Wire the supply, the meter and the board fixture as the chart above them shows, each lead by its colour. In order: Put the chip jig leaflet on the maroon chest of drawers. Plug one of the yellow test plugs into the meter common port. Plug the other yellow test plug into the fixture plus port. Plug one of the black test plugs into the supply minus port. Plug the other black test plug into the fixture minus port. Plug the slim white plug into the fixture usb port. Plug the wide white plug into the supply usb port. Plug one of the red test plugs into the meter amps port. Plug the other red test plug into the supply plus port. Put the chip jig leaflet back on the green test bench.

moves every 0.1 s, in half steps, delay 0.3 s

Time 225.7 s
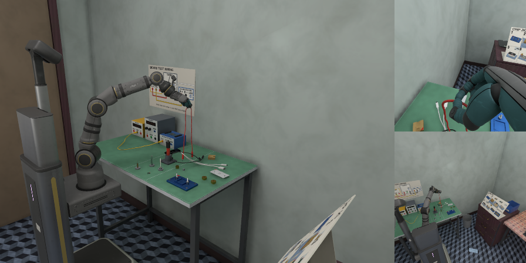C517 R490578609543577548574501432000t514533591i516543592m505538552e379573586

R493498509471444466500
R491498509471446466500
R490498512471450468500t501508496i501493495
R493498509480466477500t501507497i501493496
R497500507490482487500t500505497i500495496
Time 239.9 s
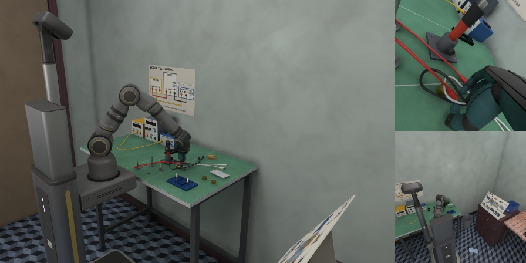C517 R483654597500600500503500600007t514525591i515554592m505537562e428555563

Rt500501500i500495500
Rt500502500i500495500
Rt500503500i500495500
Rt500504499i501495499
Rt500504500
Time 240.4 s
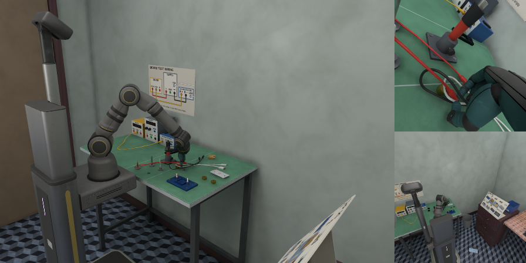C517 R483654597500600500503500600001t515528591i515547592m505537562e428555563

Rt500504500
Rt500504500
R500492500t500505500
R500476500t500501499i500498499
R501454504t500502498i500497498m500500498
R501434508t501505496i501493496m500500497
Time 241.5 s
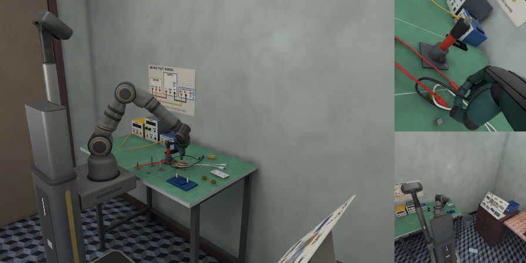C517 R483642599501600500504500600000t514534590i517541591m505537559e421551562

R513422530500530500500m500500497
R516420528500532500500
R518420526500530500500m500500498
R518424524500526500500m500501498
R515432522500518500500
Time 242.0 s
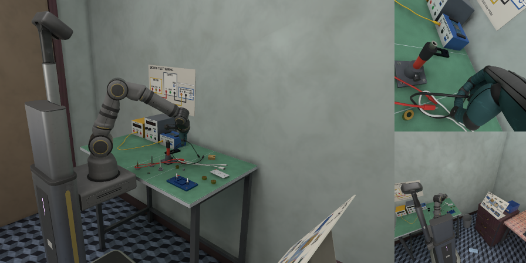C517 R485625606500600500519500598000t514534590i516541591m505537555e412547562

R511448519500510500500
R508470511
hold
hold
hold
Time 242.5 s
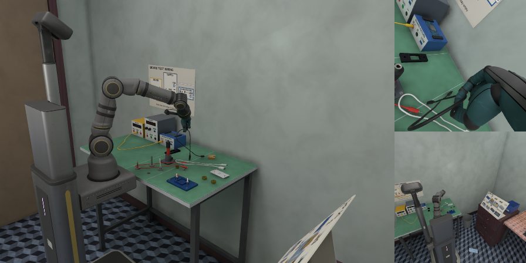C517 R488610610500600500534500594000t514534590i516541591m505538553e409546562

R500500500
hold
hold
hold
hold
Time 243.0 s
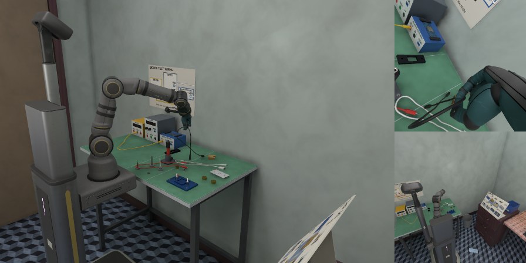C517 R488610611500600500534500594000t514534590i516541591m505538553e409547562

hold
R507478507500502500500
R513454516
R520426527500504500500
R523410535500508500500
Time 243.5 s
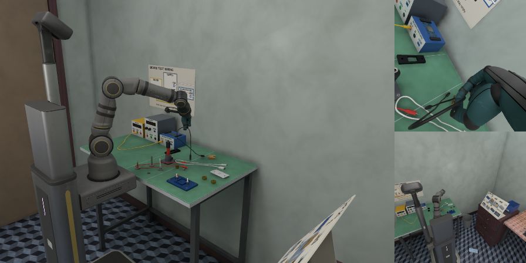C517 R488610611500600500534500594000t514534590i516541591m505538553e409547562

R524400539500512500500
R522396539500516500500
R518394538502518500500
R514394536502520500500
R504394538502524500500
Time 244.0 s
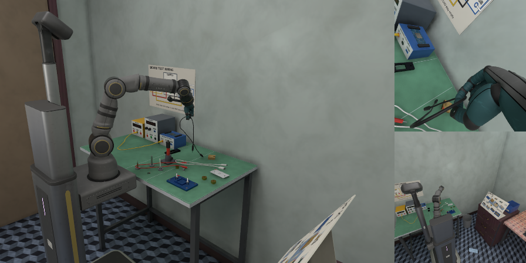C517 R492592617500600499539501592000t514534590i516541591m505538553e412548565

R494398541500526500500
R473412551500528500500
R453432562500528500500
R434456571500528500500
R422476572502530500500
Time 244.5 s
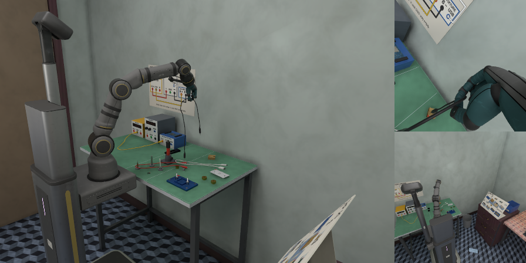C517 R493570626500600500554500584000t514534590i516541591m505538553e416550570

R413490570502530500500
R407498565500528500500
R401498555500528500500
R398500546500526500500
R394498532500526500500
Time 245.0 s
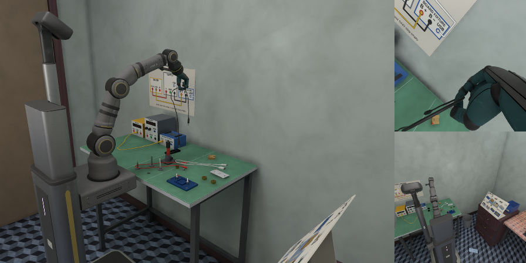C517 R478562640500600500571500570000t514534590i516541591m505538553e408548572

R392500518500524500500
R393500498500520500500
R394502480500518500500
R402504454500514502500
R412504440500512502500
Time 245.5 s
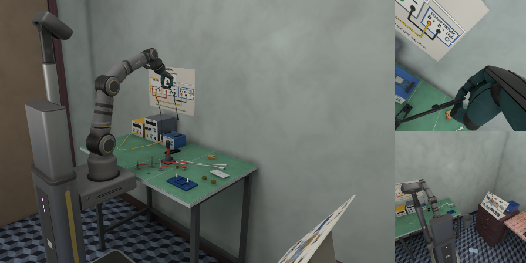C517 R455562649500600500583500555000t514534590i516541591m505538553e399545567

R430504436
R446504448498504500500
R469502466
R488502486
hold
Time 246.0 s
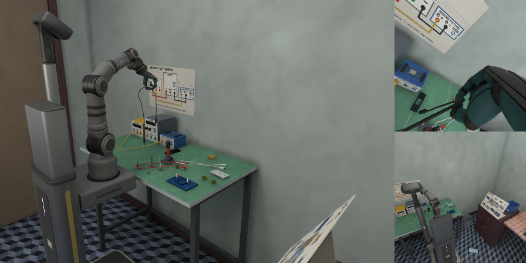C517 R435563638500600501588499547000t514534590i516541591m505538553e390544552

R504500501500500502500
hold
R502500500
hold
hold
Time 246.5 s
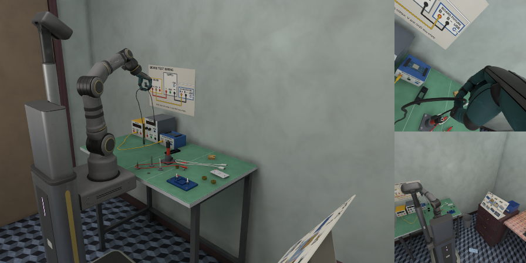C517 R432563635500600500588500547000t514534590i516541591m505538553e389545550

hold
hold
hold
hold
hold
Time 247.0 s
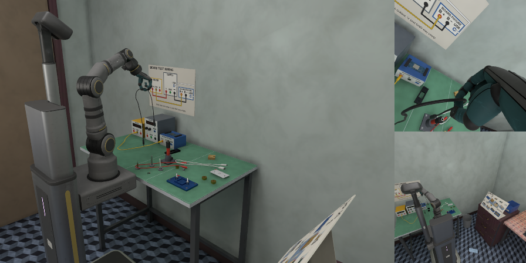C517 R432563635500600500588500547000t514534590i516541591m505538553e389545550

hold
hold
hold
R519502515500502500500
R535506531500506500500
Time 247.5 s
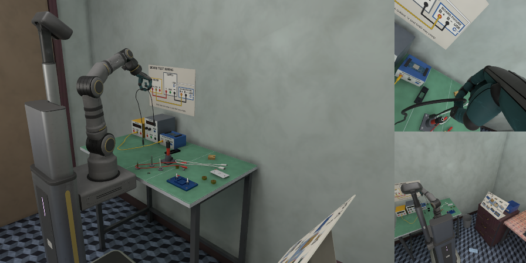C517 R432563635500600500588500547000t514534590i516541591m505538553e389545550

R556516550500514500500
R564526559500524500500
R552550551500536500500
R529572534500544500500
R495586509500548498500
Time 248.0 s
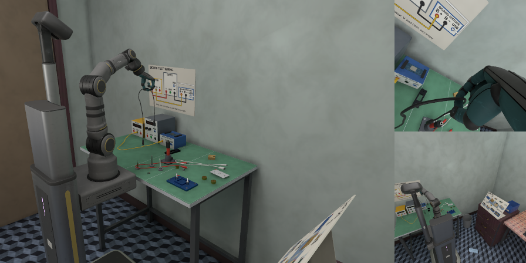C517 R438565641500600500591500542000t514534590i516541591m505538553e393544559

R468586489500548498500
R446580476500546498500
R435574469500544500500
R429572470500536500500
R427570471500528500500
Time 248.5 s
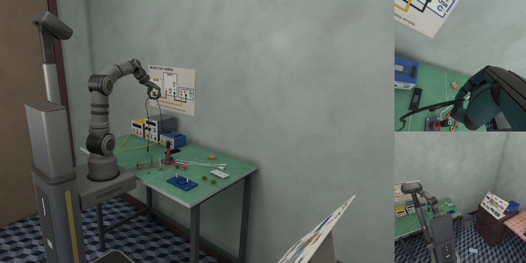C517 R440581645500600500599500510000t514534590i516541591m505538553e394545564

R427570471
R425570471
R427570471
R427570471
R427572473
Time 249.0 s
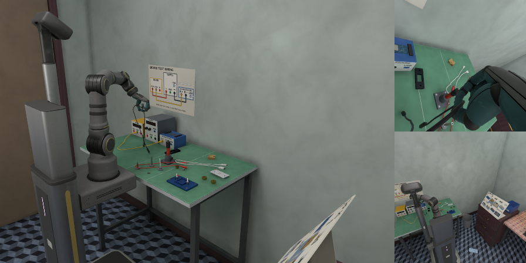C517 R424597639501600500599499488000t514534590i516541591m505538553e392544560

R429574472
R429576474
R431578474
R434580476
R436580475
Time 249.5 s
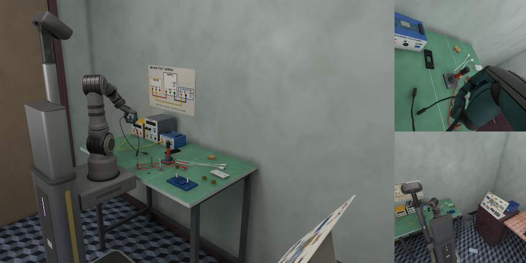C517 R407613633501600500599499488000t514534590i516541591m505538553e390544558

R440582477
R442584476
R448590479
R453592481
R459596484
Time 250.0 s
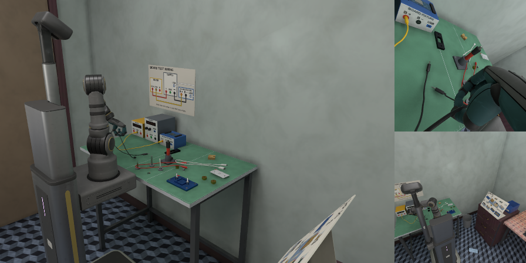C517 R393630627501600500599499488000t514534590i516541591m505538553e390545565

R465594485
R472584488
R480568489
R489540494
R495518497
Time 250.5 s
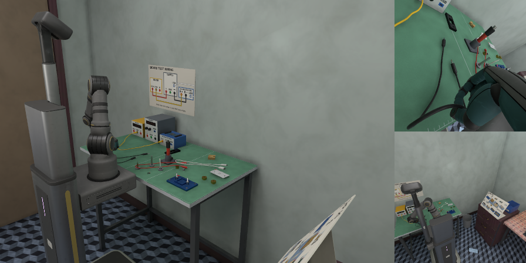C517 R383651624501600500599499488000t514534590i516541591m505538553e389549581

hold
hold
hold
hold
hold
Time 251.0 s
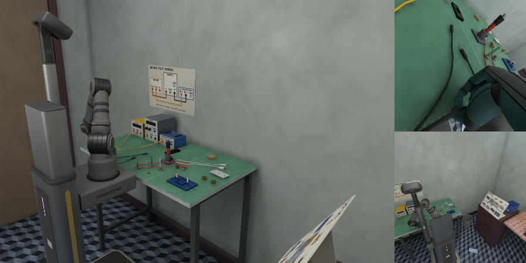C517 R380658623501600500599499488000t514534590i516541591m505538553e388551586

R504498499
hold
hold
R502498500
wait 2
Rt502508496i501493495
Rt500497500i499506500m500498503
Rt500485501i498518501m500499507
Rt499480501i497521501m500501507
Ri497518501m500500505
Rt499490500i498510500m500500504
Rm500499502
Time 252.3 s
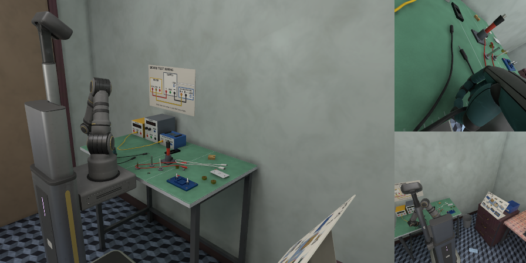C517 R380658623501600500599499488005t514526591i515552591m505536558e388551586

hold
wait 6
R502496500
R502488500
R502476500
R502464500
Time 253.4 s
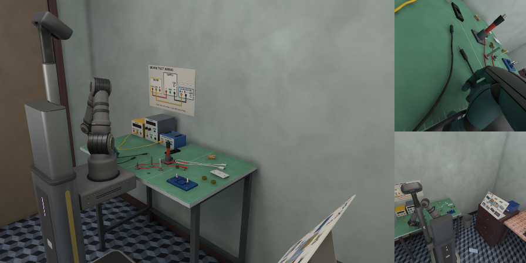C517 R380658622501600500599499488026t513513591i513566592m505536562e388551586

R502464500
hold
R502490500
hold
hold
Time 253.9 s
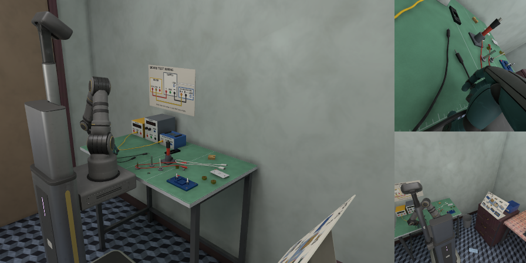C517 R380652623500600500599500488026t513513591i513566592m505536562e388549580

R508502501503504522500
R513504504504506542500
R515502504507508558500
R513502504509508561500
R511502504512508563500
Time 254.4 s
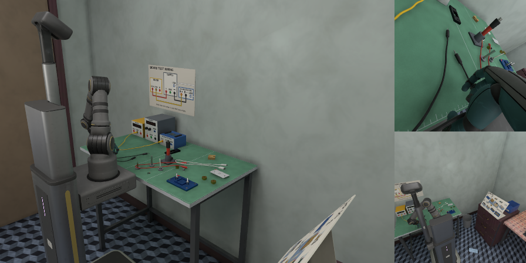C517 R381652623490600501599510487026t513513591i513566592m505536562e390547577

R511502504512508563500
R513502506513508561500
R513500508513508557500
R513484508512510537500
R509464507508514515500
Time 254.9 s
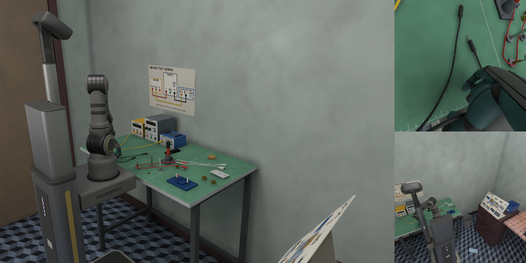C517 R381653624447584510583554483026t513513591i513566592m505536562e392545565

R507448505506518497500
R505446503505518493500
R505462503503514493500
hold
hold
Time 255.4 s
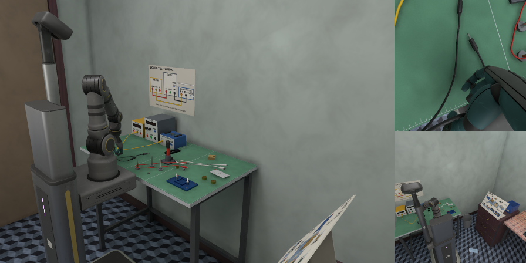C517 R383645626438576522573565479026t513513591i513566592m505536562e389544556

hold
hold
hold
hold
R500502500t500496500i500504500
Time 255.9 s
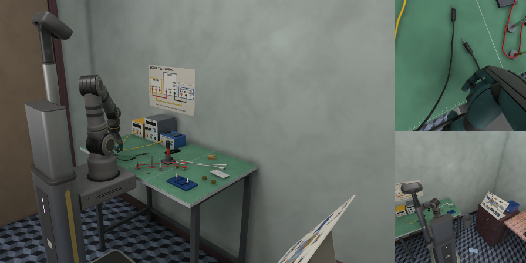C517 R383643626440576524573564477026t513513591i513566592m505536562e388544554

R498504500t500491506i500510506
R496506501t500488511i500514513
R496506503t500487512i500513512
R498506502t500492508
R498506502t501496503
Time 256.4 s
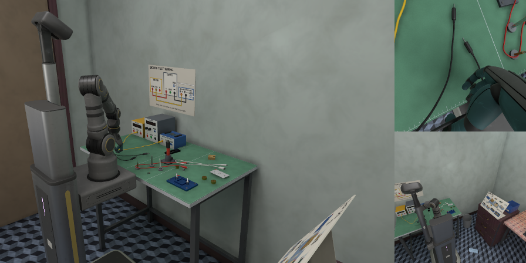C517 R383644626440576524573564477039t513505597i513576599m505536562e389544555

R498506502t500499501
R498506502t500499500
R498506502
R496506501
hold
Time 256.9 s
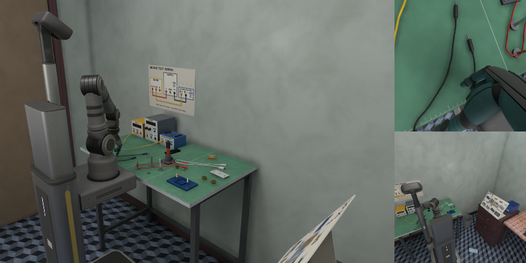C517 R382645627440576524573564477051t513496605i513583606m505536562e389544556

hold
hold
hold
hold
R502498502
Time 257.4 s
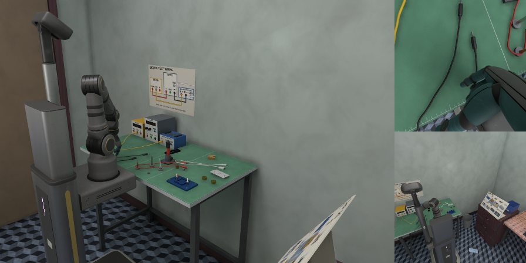C517 R381646627440576524573564477051t513496605i513583606m505536562e389544557

Re501508494
Re498516488
R502498500e495526481
Re492532475
Re492540473
R502498500e492546471
Re490550471
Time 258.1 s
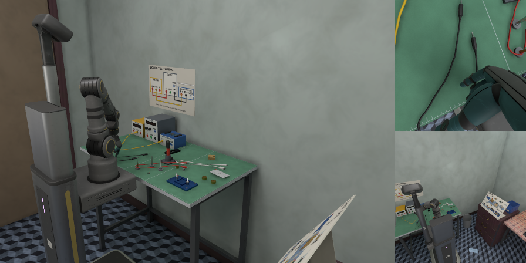C517 R381646627440576524573564477051t513496605i513583606m505536562e389548554

Re490552473
Re492554475
Re492554477
Re495554479
Re493554481
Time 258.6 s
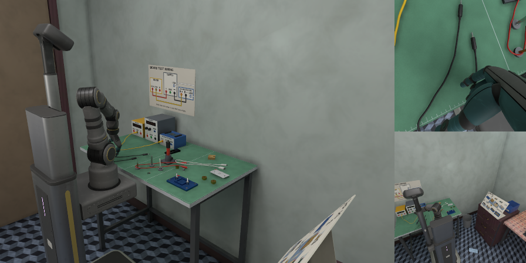C517 R381646627440576524573564477051t513496605i513583606m505536562e387559548

Re496552484
R502500500e496544486
R502502500e497536492
Re497526494
hold
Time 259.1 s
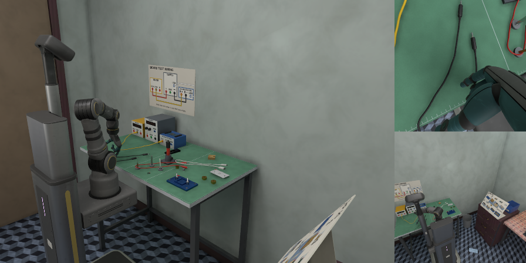C517 R381646627440576524573564477051t513496605i513583606m505536562e385570544

hold
hold
hold
B500501500
B500507500
B499517500
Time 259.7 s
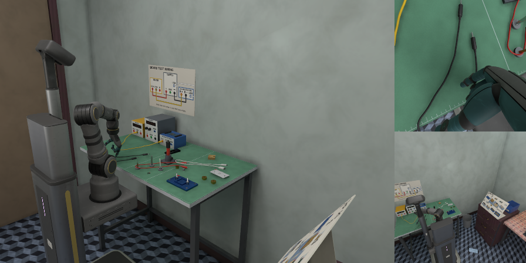C517 R381646627440576524573564477051t513496605i513583606m505536562e385573543

B498530500
B498542500
B498552501
B497559501
B497565501
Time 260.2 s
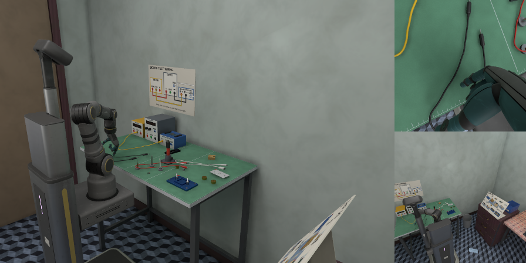C517 R373646633440576524573565477051t513496605i513583606m505536562e377573550

B497568500
B497570500
B496568500
B496565501
B497558501
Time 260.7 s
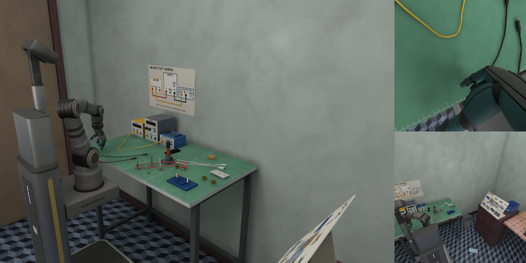C517 R347646654440576524573564477051t513496605i513583606m505536562e351573571

B498550500
B498540500
B498529500
B499517500
hold
